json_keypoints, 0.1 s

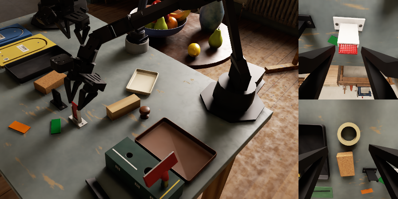R 283 -52 142, -5 0 -100, 2 100 0, 66. L 461 134 73, 49 -5 -87, 12 99 1, 42. Camera 847 665 641, -62 -43 -65, -60 80 5
{"right": {"points": [288.6, -52.3, 262.2, 282.2, -95.5, 142.4, 283.8, -9.5, 142.2]}, "left": {"points": [401.5, 140.4, 177.8, 464.2, 165.0, 73.7, 456.9, 103.3, 73.3]}}

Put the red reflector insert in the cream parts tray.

{"left": {"points": [401.7, 140.4, 177.8, 464.0, 163.4, 73.7, 457.0, 104.8, 73.2]}}
